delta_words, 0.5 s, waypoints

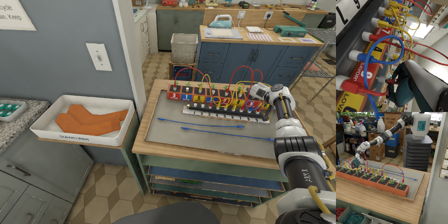R 521 519 668, 49 44 76, -82 -7 57, 6, tips 17 32 107, 18 62 108, 7 43 73, -10 40 64, -22 40 57. Base. Head -13 45. Camera 644, 0 72 69, 100 0 0

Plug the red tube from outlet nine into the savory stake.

R right 2 up 13 near 2 tipaway 0 open 2t501498500i500501500m500500501r500500502l500500502 B500500500 E500500
